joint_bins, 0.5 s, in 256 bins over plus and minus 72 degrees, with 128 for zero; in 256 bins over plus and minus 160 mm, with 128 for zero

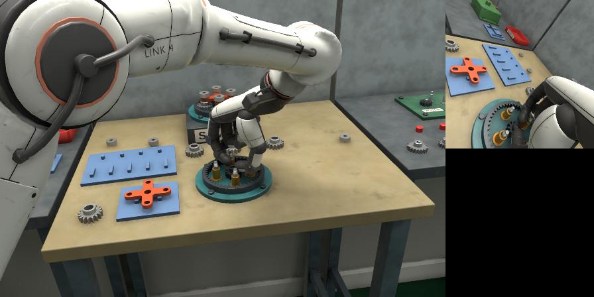R joints 42 34 74 15 89 -123, 613 -306 879, 0 6 -100, 73 68 4, 6, tips 25 47 155, 26 84 157, 9 64 90, -14 61 80, -31 59 73. Torso joints 363. Base. Camera -70 -291 1289, 88 1 -47, -2 -100 -6

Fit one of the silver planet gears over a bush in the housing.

128 128 128 128 128 128 23 128 127 128 127 130 127 127 127 138 128 126 135 129 125 135 128 128 128 128
